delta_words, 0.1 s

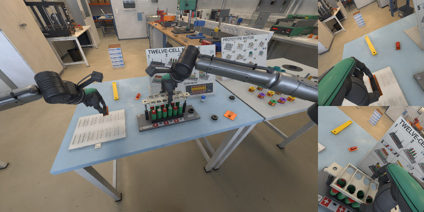R 31 314 416, -2 100 -1, -27 1 96, 42, tips 15 8 124, 15 85 126, 7 45 63, -10 43 56, -22 42 51. L -246 336 364, 23 97 10, 36 1 -93, 21, tips 15 -22 124, 15 -71 125, 7 -45 63, -10 -43 56, -22 -42 51. Base. Head 6 35. Camera 450, -1 67 74, 100 1 0

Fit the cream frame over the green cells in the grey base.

R right 1 near 2 close 16t501520498i501480498m500500500r500499500l500500500 L right 0 close 15t501479495i502520495m500500500r500501500l501501501 B500500500 E500499
